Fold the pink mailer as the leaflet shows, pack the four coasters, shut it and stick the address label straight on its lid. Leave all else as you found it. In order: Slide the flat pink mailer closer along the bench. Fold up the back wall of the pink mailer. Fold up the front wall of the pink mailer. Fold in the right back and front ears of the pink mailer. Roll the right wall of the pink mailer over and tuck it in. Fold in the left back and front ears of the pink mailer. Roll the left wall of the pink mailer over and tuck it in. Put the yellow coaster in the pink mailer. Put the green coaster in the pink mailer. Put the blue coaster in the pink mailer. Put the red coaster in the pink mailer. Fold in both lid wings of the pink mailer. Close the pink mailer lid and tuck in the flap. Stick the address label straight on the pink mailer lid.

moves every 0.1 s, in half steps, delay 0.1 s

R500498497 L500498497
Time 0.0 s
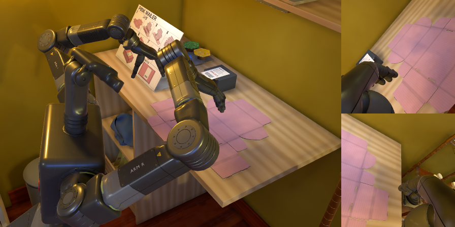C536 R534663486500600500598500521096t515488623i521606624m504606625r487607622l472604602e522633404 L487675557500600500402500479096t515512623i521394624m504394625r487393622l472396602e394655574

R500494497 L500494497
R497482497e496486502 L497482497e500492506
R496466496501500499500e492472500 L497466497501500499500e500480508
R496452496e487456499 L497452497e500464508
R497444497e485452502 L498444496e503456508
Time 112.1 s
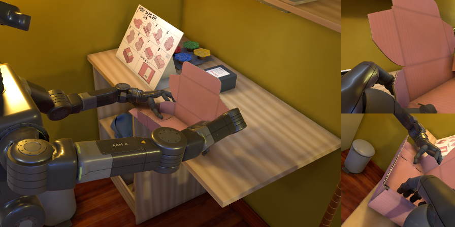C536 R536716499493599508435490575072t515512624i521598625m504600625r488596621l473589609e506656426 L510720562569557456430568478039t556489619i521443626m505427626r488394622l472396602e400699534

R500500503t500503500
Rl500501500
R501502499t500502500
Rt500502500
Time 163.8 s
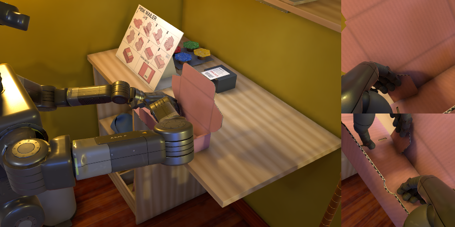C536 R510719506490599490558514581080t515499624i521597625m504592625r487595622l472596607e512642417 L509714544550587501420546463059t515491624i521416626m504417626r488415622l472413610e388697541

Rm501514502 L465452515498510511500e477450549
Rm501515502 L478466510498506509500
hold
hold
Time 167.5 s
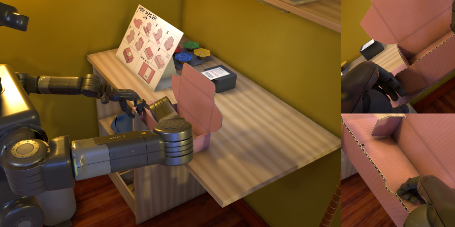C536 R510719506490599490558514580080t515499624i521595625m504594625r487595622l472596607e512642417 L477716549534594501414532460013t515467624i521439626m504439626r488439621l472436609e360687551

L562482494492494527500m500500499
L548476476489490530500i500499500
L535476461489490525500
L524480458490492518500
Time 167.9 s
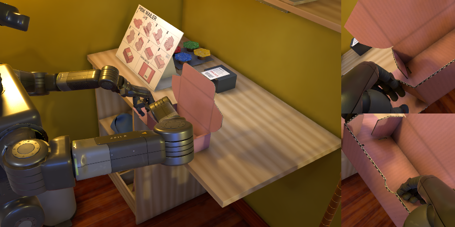C536 R510719506490599490558514580080t515499624i521595625m504593624r487595622l472596607e512642417 L486713547517599497412513454013t515467624i521440625m504439625r488439621l472436609e379686552

L520488456491494510500m500500501
L520490459491496508500
L525492460493502505500
L529496461495506503500i500501499
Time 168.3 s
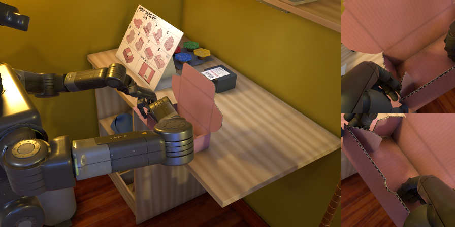C536 R510719506490599490558514580080t515499624i521595625m504593624r487595622l472596607e512642417 L490710539510599491413504450015t514468624i521438626m504439626r488439621l472436609e389687550

L530500460493510502500
L530498463494510500500t501498500
L516482482496510499500
L500462506500510497500i501502500
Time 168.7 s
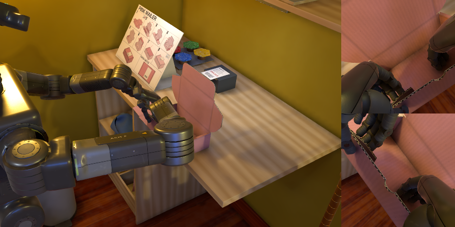C536 R510719506490599490558514580080t515499624i521595625m504593624r487595622l472596607e512642417 L494709531509599487411502455015t514469625i521438625m504439626r488439621l472436609e395687547

L482436529502512489500t501497500
Rm501516502 L473424540506514481500t501497499e450468536
L478442534505512483500t500498499
L490472518t499501500i499499501
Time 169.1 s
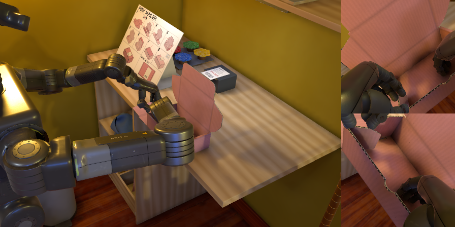C536 R510719506490599490558514580080t515499624i521595625m504593625r487595622l472596607e512642417 L491698536516598489408510463011t516466624i522440625m504439626r488439621l472436609e391683551

Li499499500
Rm501516501
hold
hold
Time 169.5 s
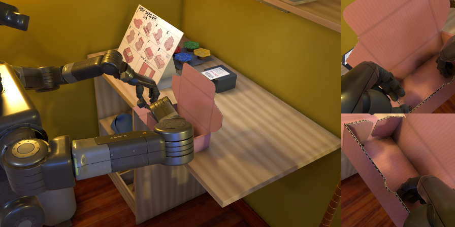C536 R510719506490599490558514580080t515499624i521595625m504593625r487595622l472596607e512641417 L490696537517598489407512465013t515467625i521439625m504439626r488439621l472436609e388682553

hold
R498526493 L477510517488496489500t500504500i500496501m500496500r500497500l501497500
R500518494m501517501 L448516531479492479500t500509500i500491501m500491500r500491500l500491500
R500510497 L426522544473488473500t500514500i500486500m500486500r500489500l500488500
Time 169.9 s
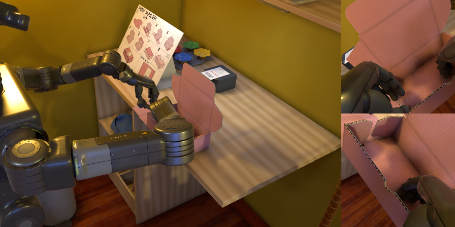C536 R510719506489599490557515580080t515499624i521595625m504593625r487595622l472596607e512641417 L488697538521597485408514463017t515469625i521437626m504437626r488437621l473434609e387682553

R494504500 L423520541473488470500t500517500i500484500m500484500r500488501l500485500
R476502508 L426520541471490472500t500515500i500485500m500485500r500486501l501488500
R454500518 L432522541471490472500i500491500r500488500l501492500
R440502522m502509499 L442522542471490472500l500496500
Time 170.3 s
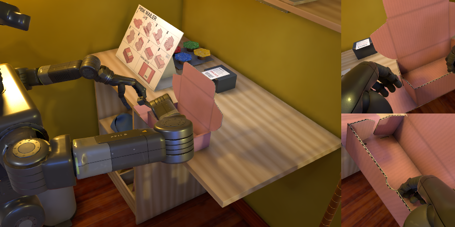C536 R507718507487598487558518580086t515499624i521595625m503606626r487595622l472596607e511641419 L473701546542585469416524452057t515489625i521417626m504417626r488418622l473416609e355682552

R437502519m502502499e488498532 L448526540470490473500l500497500
R448502507m502496500e491496522 L458524538469490478500
R457502497m502492501e495496512 L468522533466490481500
R467502486m501492501e499496501 L476520533466490481500
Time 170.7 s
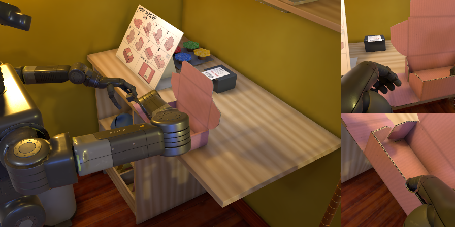C536 R498718510487598486557519580087t515499624i521595625m504608625r487595622l472596607e509640423 L466705553555572458423526442060t515491625i521416626m504416626r487415622l473413609e343679551

R471502482i500499501m500491501 L479524532465490482500
R482502484m500491500 L482526535465488482500
R495502490i500498501m500492500 L482526535463488481500
R521500492 L482528535463490481500
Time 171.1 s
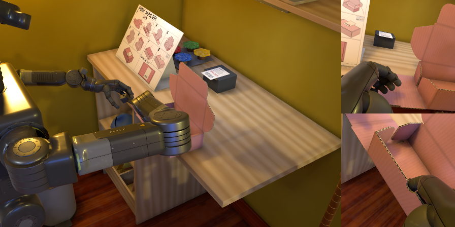C536 R493718508486598486557519580082t515499624i521595625m505597626r487595622l472596607e509640423 L462709559566554448430520432060t515491625i521416626m504416626r487415622l473413609e339679548

R542496489m499496500 L482528535463490481500e512582441
R559496485 L484526534465490479500e518570447
R563498486m499500500 L486524531466490481500e520560454
R559504488m500502500 L488516519478494489500e518538468
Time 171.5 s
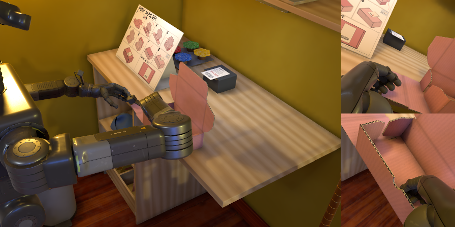C536 R503718506486598486557520580079t515499624i521594626m504592625r487595622l472596607e511640419 L459714567576528442437511423060t515491625i521416626m504416626r487415622l473413609e341697535

R549510490m500502500 Le509516487
R529508491 L499498499499500499500
R514508494m499503500
Ri500501499m499504500
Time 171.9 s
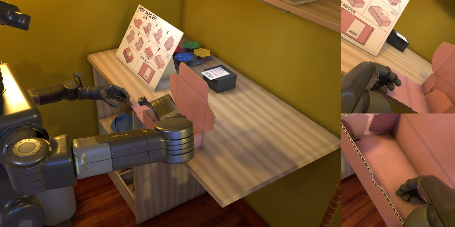C536 R509719505486598486557519580078t515499624i521593626m505591625r487595622l472596607e511641417 L458714568578524442438509422060t515491625i521416626m504416626r487415622l473413609e342699533

Rm499505500
Ri499502499
Rm499506501
Rm499506501
Rm498507501 L500496497
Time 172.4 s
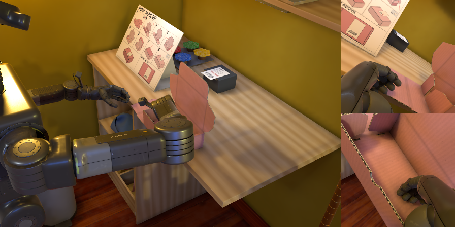C536 R509719505486598487557519580079t515499624i521595625m505592624r487595622l472596607e512641417 L458714568578524442438509422060t515491625i521416626m504416626r487415622l473413609e343700533

L500496494
R502506494499500501500i500499501m498508501
hold
Rm499508501
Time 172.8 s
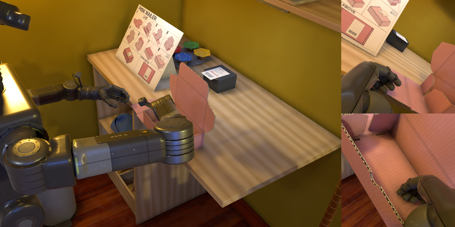C536 R509719505486598487556519581079t515499624i521595625m504593625r487595622l472596607e512641417 L458714567578524442438509422060t515491625i521416626m504416626r487415622l473413609e342699533

Rm499508501
Rm499508501 L506496502504502504500
Rm499508501 L519494509515508510500
Rm499508501 L531488517525514517500
L538488520530518521500
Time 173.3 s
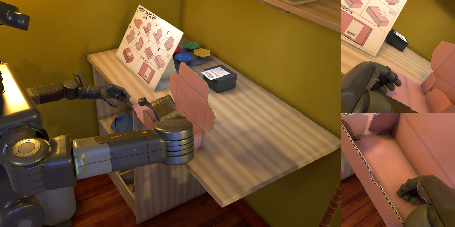C536 R509719505486598487556518581080t515499624i521594626m504594625r487595622l472596607e512641417 L459714568576528441437510423060t515491625i521416626m504416626r487415622l473413609e343698535

Rm499508500 L538486520530518521500
L539488519531518522500
Rm499509500 L538488518532516521500
L538488518532516521500
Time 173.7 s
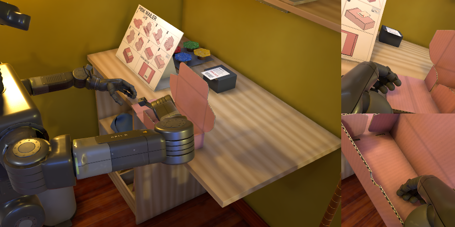C536 R509719505487598487556518581079t515499624i521594626m504593625r487595622l472596607e512641417 L465713572564548440426515434060t515491625i521416626m504416626r487415622l473413609e350690545

Rm499510500 L538490515531516519500
L539490513531518522500e553466534
L542494510531516522500e556466531
L545494513528514525500e561468528
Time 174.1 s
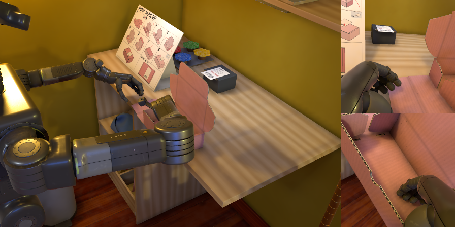C536 R509719505487598487556518581080t515499624i521594626m504593625r487595622l472596607e512641417 L473712575547570447416516448060t515491625i521416626m504416626r487415622l473413609e362683554

L550496510529510528500
L553496510529508528500
Rm500510500 L553496507529508528500
L553500507527510530500
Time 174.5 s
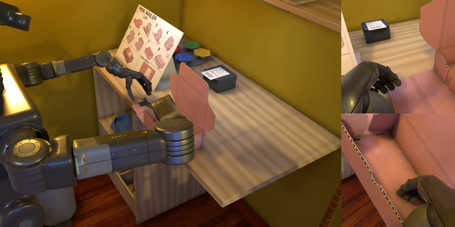C536 R509719505487598487556518581080t515499624i521594626m504594625r487595622l472596607e512641417 L480712578532584457411511455060t515491625i521416626m504416626r488415622l473413609e372679557

L554500505527510530500
L555502504529508531500
L554502503530508529500
L551506503530508529500
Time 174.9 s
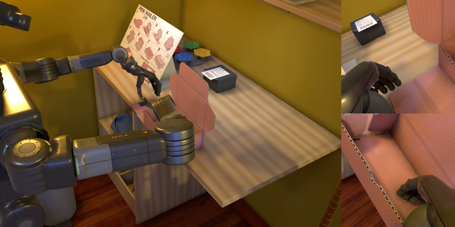C536 R509719505487598487556518580080t515499624i521594626m504594625r487595622l472596607e512641417 L489713580512595471407501462060t515491625i521416626m504416626r488415622l473413609e388674557

L544514499524508524500
L534532492515506516500
Rm499510501 L519540488507502507500
L508530491
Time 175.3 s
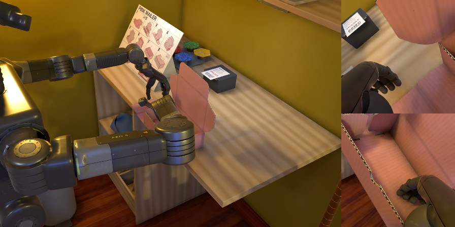C536 R509719505487598487556518581080t515499624i521594626m504594625r487595622l472596607e512641417 L497716581496599486406491466060t515491625i521416626m504416626r488415622l473413609e403670554

hold
hold
hold
hold
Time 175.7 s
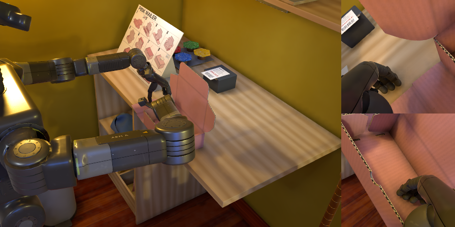C536 R509718505487598487556518581080t515499624i521594626m504594626r487595622l472596607e512641417 L498720580495599487406491466060t515491625i521416626m504416625r488415622l473413609e404671553

L500500497
L497500497m500499500
Rm500510500 L496502496
L496500496
L491500492m500501500
Rm499510499 L482500487
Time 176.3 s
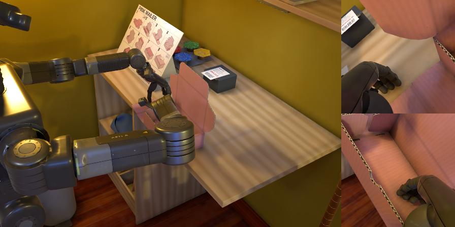C536 R509718505487598487556518581080t515499624i521594626m504594626r487595622l472596607e512641417 L498720580496599487406491466061t515491625i521416626m504414625r488415622l473413609e403671553

L475500486500498500500
L474500487500494500500
L477500490499492501500m500502500
L478500489499490501500
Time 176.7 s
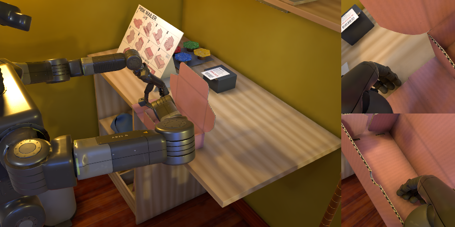C536 R509719505487598487556518581080t515499624i521594626m504595625r487595622l472596607e512641417 L494720578496599487407492465060t515491625i521416626m504415625r488415622l473413609e398673555

L478500489499490501500
Rm500508501 L477500487501490501500
Rm500507501 L482500490
L490502494499496501500
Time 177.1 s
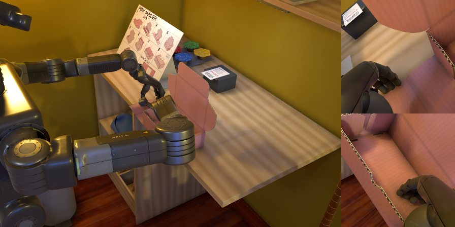C536 R510719505487598487557518580081t515499624i521594626m504596625r487595622l472596607e512641417 L490720576497599487409492459061t515491625i521416626m504415625r488415622l473413609e393674556

Lm501503500
Rm500506501 L500502497499500501500
hold
Rm500505501
Lm499503501
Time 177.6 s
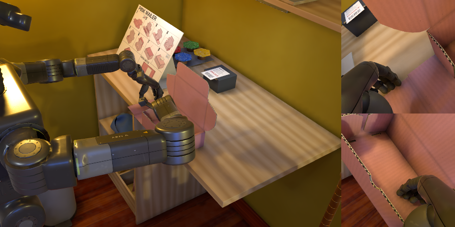C536 R510718505487598487557518580081t515499624i521594626m504596625r487595622l472596607e512641417 L489720576497599487410492457060t515491625i521416626m504415625r488415622l473413609e392674556

R498510496
R498516496m500505501
R497522495 Lm500503500
R497524495
R495526493 Lm500504500
R497528492
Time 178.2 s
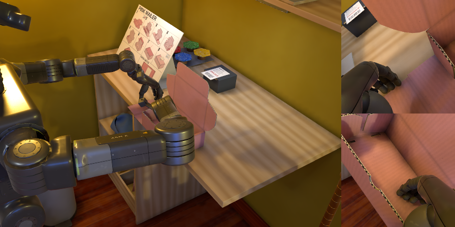C536 R510719506488599488557517581080t515499624i521594626m504594625r487595622l472596607e512641417 L489720576497599487410492457060t515491625i521416626m504415625r488415622l473413609e392674556

R495528490 L500502497
R495528490m501508502
Ri501501499
Rm501509502
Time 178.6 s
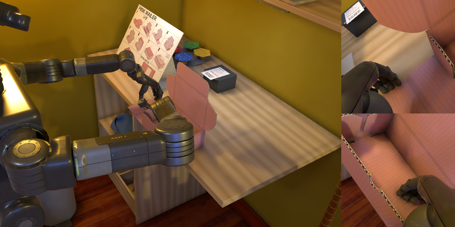C536 R510719506489599489557515581079t515499624i521593626m504593625r487595622l472596607e512642417 L489720576497599487410492457061t515491625i521416626m504414626r488415622l473413609e392674556

Ri501502500 Lm500505500
Ri500501500m501510502 L501498499500500500500m500506499
R495530490 L497484500496500499500
R495532490m501511502 L492468500493498496500
L482464500485494487500
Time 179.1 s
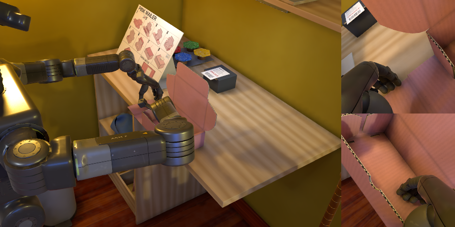C536 R510719506489599489557515581079t515499624i521595625m504592625r487595622l472596607e512642417 L489719575497599487410492457060t515491625i521416626m504415625r488415622l473413609e391674556

Rm500513502 L469478499477490477500m500503500
L460494499471486472500m500497501
R494534492m500514502 L459500501470486471500
L459500498468486469500m500497500
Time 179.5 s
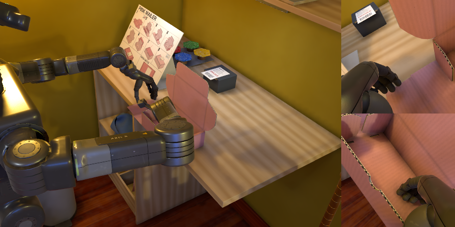C536 R510719506489599490557515581079t515499624i521595625m504592625r487595622l472596607e512642417 L484715575510596474412497453058t515491625i521416626m504419625r488415622l473413609e381675558

R495534490 L459502498468486469500
Rm501515502 L460504497468486469500
Ri500499500m501516502 L460504497470488471500
L460504497470488471500
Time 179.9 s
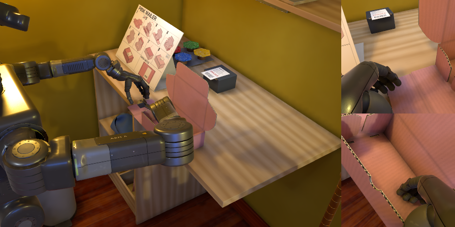C536 R510719506489599490557514581079t515499624i521595625m504592625r487595622l472596607e512642417 L476714574532585458417504445060t515491625i521416626m504416625r488415622l473413609e366679557

L460504497470486471500
Rm501516502 L460506497470486471500
L460506497470486471500
Rm501517501 L461508495470488471500
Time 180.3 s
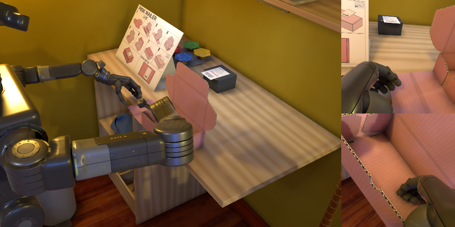C536 R510719506490599490557514581079t515499624i521594625m504592625r487595622l472596607e512642417 L469714573551567447423509436060t515491625i521416626m504416625r488415622l473413609e354682553

L463508496468488469500
Rm502517501 L466512496468486469500
L469516496470486471500
L473530494473488473500
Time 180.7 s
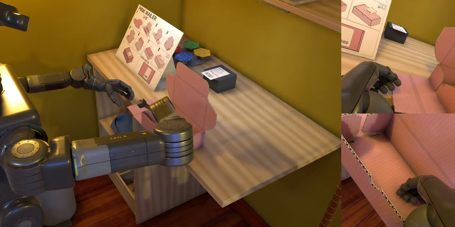C536 R510719506490599490557514581079t515499624i521594625m504593625r487595622l472596607e512642417 L461715572568544441431510428060t515491625i521416626m504416625r488415622l473413609e346690544

L476544494479490479500
L487568497485494487500e518552447
L501586496e535544461
L518572486
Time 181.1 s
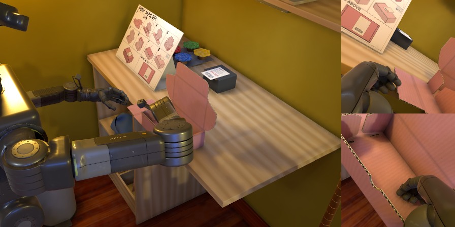C536 R510719506490599490557514581079t515499624i521594625m504593625r487595622l472596607e512642417 L456721571577525441438509422060t515491625i521416626m504416625r488415622l473413609e345702532

L527540473
L529510464
L528500463
Rm501517501 L521482476501500501500
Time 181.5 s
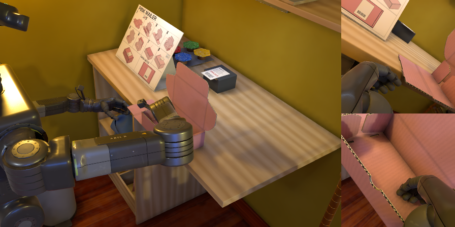C536 R510719506490599490557514581079t515499624i521594625m504593625r487595622l472596607e512642417 L459731566577524441438509422060t515491625i521416626m504416625r488415622l473413609e350707528

L515458492504500498500
L509450505514504494500
L507460507526510489500
Rm501517501 L507472507535514485500
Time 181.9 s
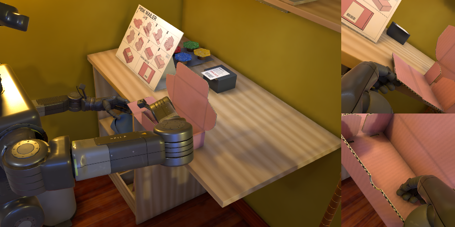C536 R510719506490599490557514581079t515499624i521594625m504593625r487595622l472596607e512642417 L462725564577525441437512423060t515491625i521416626m504416625r488415622l473413609e349706528

L509476505536514484500
Rm501518501 L507476504537514482500e524506500
L507476504539514484500i501499499
L509478505539514484500
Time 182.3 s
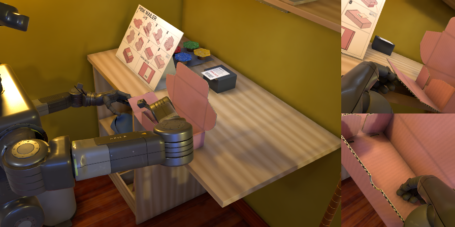C536 R510719506490599490557514581079t515499624i521594625m504593625r487595622l472596607e512642417 L462720564575531441433535434060t515491625i521416626m504416625r488415622l473413609e353708528

L514482505536514484500
L517484505537514482500
L517486505539512484500
L516486503539514484500
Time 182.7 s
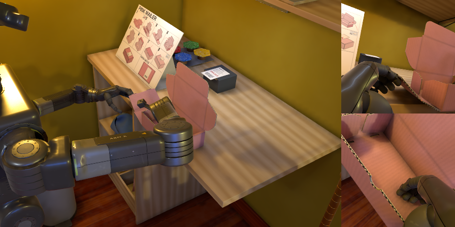C536 R510719506490599490557514581079t515499624i521594625m504593625r487595622l472596607e512642417 L464716565573537443434557452060t515491625i521416625m504416625r488415622l473413609e359708529

L516486503537514485500
L514484505536514484500i500499501
L516484503536514484500
L516486503539514484500
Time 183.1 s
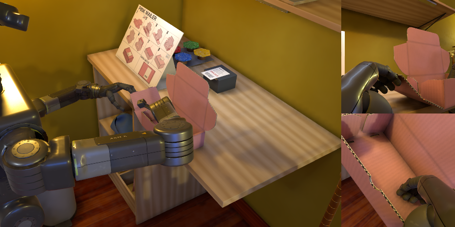C536 R510719506490599490557514581079t515499624i521594625m504593625r487595622l472596607e512642417 L466714566573543447438574474060t515491625i521416625m504416625r488415622l473413609e366707531

L516486503539514484500
L520482502536518489500
L525476496533522500500
L531470493530524508500
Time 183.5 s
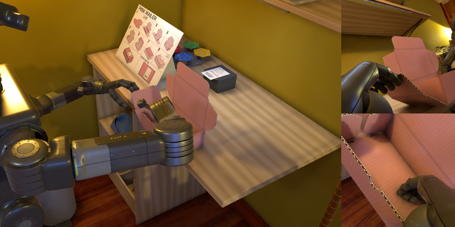C536 R510719506490599490557514581079t515499624i521594625m504593625r487595622l472596607e512642417 L468711566573548451445583499060t515491625i521416626m504416625r488415622l473413609e373705535

L532468488529526512500
L533468490529528515500
L535468488528530517500
L536470487529528518500
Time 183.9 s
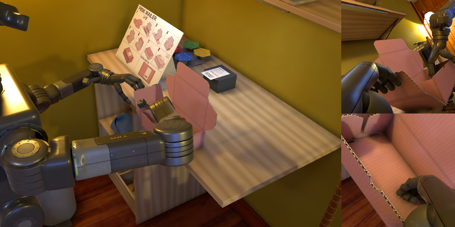C536 R510719506490599490557514581079t515499624i521594625m504593625r487595622l472596607e512642417 L473706564561561450442578525060t515491625i521416626m504416625r488415622l473413609e379698543

L539472484528528517500
L541476481529528515500i500498499
Rm501519500 L546480479529530515500
L546484479529528515500
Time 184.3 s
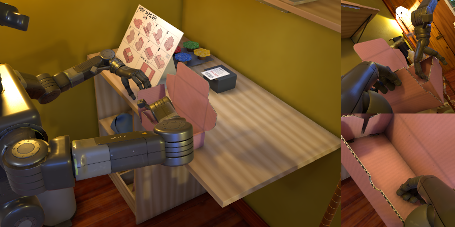C536 R510719506490599490557514581079t515499624i521594625m504593625r487595622l472596607e512642417 L479700561543578454442563552060t515491625i521416625m504416625r488415622l473413609e392686549

L545486476528528517500
Rm501519501 L542488471526522515500i500501501m500499500
Ri500501500 L540492464524516516500
L537498461519510514500
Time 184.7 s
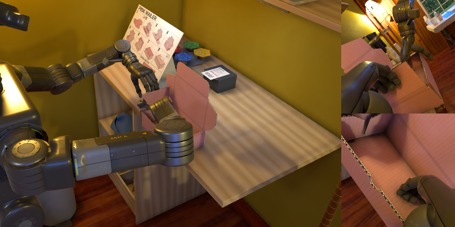C536 R510719506490599490557514581079t515499624i521594625m504593624r487595622l472596607e512642417 L485698557529588462447548570060t515491625i521414625m504416625r488415622l473413609e401679550

L536504460518510513500i500501500e528484496
L532516461518508513500
L529528464518506513500
Ri500500501 L525540469518504513500i500498500
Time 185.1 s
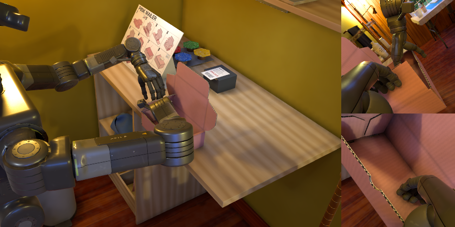C536 R510719506490599490557514581080t515499624i521594625m504593624r487595622l472596607e512642417 L491699550519594472448534579059t515491625i521418626m504416625r488415622l473413609e407676550

Rm501518501 L520546478519502512500i500497500
L513550485518502510500
Ri499500500 L508552494515500510500
L504538501510500506500
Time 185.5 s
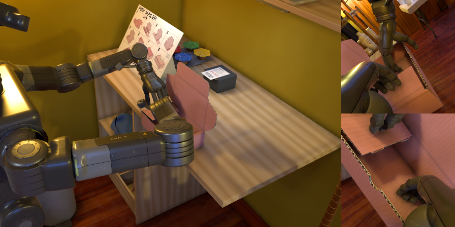C536 R510719506489599490557514581080t515499624i521595626m504593625r487595622l472596607e512642417 L494706546511598483448520583060t515491625i521415626m504417625r488415622l473413609e410676547

L502522504i500501500
L502508504
hold
hold
